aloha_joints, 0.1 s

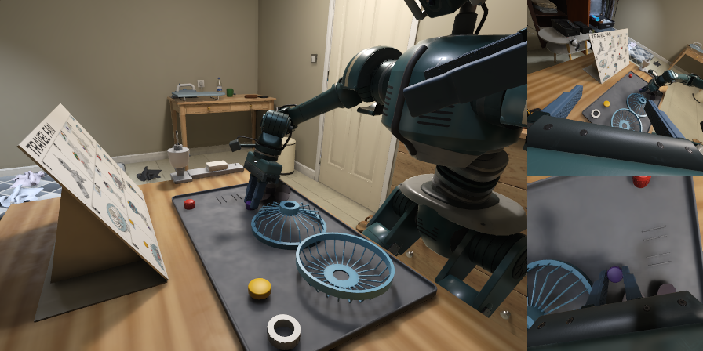R joints 46 48 -59 124 -132 91 56, 418 -180 24, 31 4 -95, 13 -99 0, 26. L joints 32 54 19 117 -75 90 -9, 412 286 348, 51 -74 -44, -79 -60 9, 110. Torso joints 325. Base. Camera 632 473 362, -33 -87 -36, -94 35 2
[0.552, 0.948, 0.331, 2.047, -1.314, 1.568, -0.160, 1.00, 0.796, 0.844, -1.038, 2.162, -2.297, 1.587, 0.975, 0.23, 0.325, 0.000, 0.000, 0.000]

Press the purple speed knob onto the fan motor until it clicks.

[0.552, 0.948, 0.331, 2.047, -1.314, 1.568, -0.160, 1.00, 0.812, 0.845, -1.026, 2.172, -2.276, 1.609, 0.981, 0.16, 0.325, 0.000, 0.000, 0.000]
